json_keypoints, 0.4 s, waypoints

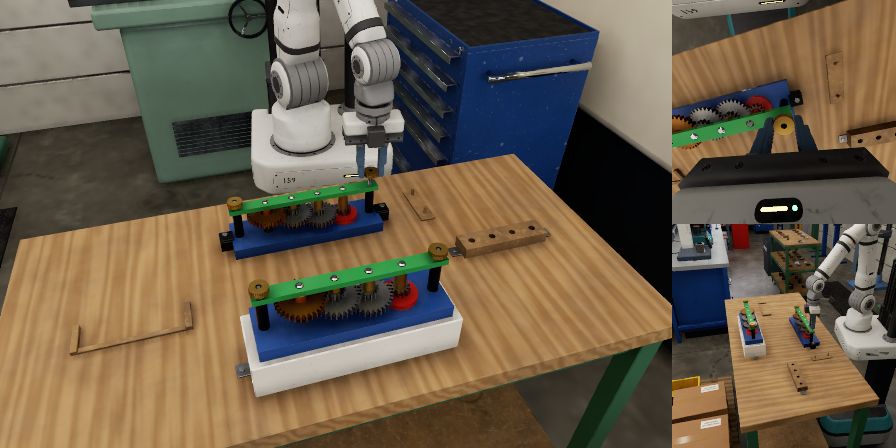R 356 121 129, 0 -1 -100, 0 100 -1, 29. Base. Camera 1248 -50 724, -77 9 -63, 12 99 -1
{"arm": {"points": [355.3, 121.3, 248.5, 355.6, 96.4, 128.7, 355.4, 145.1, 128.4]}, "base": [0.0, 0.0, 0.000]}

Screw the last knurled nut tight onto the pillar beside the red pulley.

{"arm": {"points": [355.2, 121.4, 238.9, 355.4, 110.7, 118.9, 355.3, 130.7, 118.8]}, "base": [0.1, 0.0, 0.000]}
